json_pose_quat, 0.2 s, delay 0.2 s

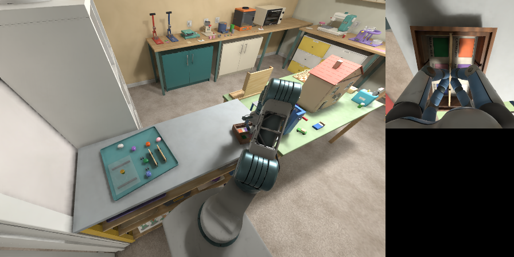R 405 -485 842, 0 0 -100, 56 -83 0, 7, tips 0 -12 156, 14 0 156, 0 14 156, -13 0 157. Base. Head -25 49. Camera 11 130 1564, 60 -28 -75, -43 -91 0
{"arm": {"position": [0.405, -0.485, 0.842], "rotation": [0.001, -0.956, -0.294, 0.000], "gripper": 0.007, "thumb": [0.000, -0.012, 0.156], "index": [0.014, 0.000, 0.156], "middle": [0.000, 0.014, 0.156], "ring": [-0.013, 0.000, 0.157]}, "base": [0.000, 0.000, 0.000], "head": [-0.439, 0.849]}

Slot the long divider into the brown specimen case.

{"arm": {"position": [0.405, -0.485, 0.841], "gripper": 0.023, "thumb": [0.000, -0.021, 0.157], "index": [0.022, 0.000, 0.157], "middle": [0.000, 0.023, 0.157], "ring": [-0.021, 0.000, 0.157]}}
